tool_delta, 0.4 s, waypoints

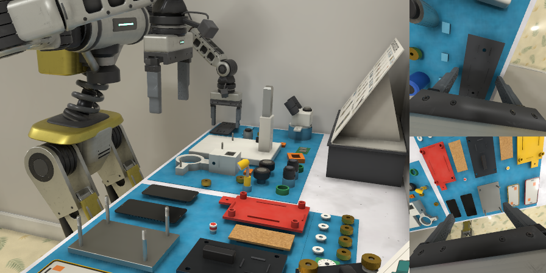R -63 174 796, 0 100 0, -36 0 -93, 110. L 83 436 1584, 0 100 0, -94 0 35, 84. Base. Camera 1211, 0 30 96, 100 -1 0

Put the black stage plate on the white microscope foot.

R500500500 L500500508500500500480 B500500500
